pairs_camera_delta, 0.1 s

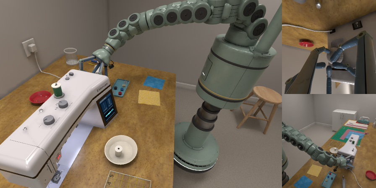R -284 -52 770, -56 82 -12, 16 -4 -99, 11, tips 0 -4 194, 15 -5 133, 9 13 133, -9 13 133, -15 -5 133. Camera 1347, 11 -78 -62

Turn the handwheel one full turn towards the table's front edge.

position x=-2 y=-4 z=-13 rotation rx=-0.5 ry=-0.5 rz=-0.1 grip=+4 thumb thumb_x=+0 thumb_y=+15 thumb_z=-7 index index_x=+0 index_y=+0 index_z=+0 middle middle_x=+0 middle_y=+0 middle_z=+0 ring ring_x=+0 ring_y=+0 ring_z=+0 little little_x=+0 little_y=+0 little_z=+1
